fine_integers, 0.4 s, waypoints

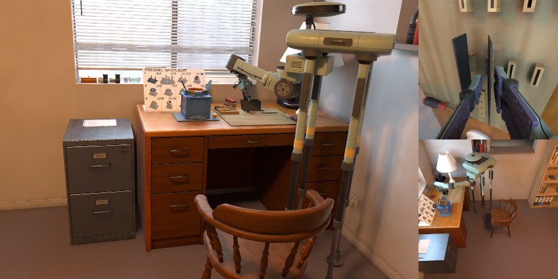R 572 -395 74, -39 14 -91, 61 -70 -37, 18. Base. Camera -252 1900 576, 41 -86 -31, -89 -45 5
57216,-39527,7388,-26199,-10407,4647,1798,0,0,0

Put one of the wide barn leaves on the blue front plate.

57219,-39509,7318,-26201,-10418,4651,1,5,-1,0
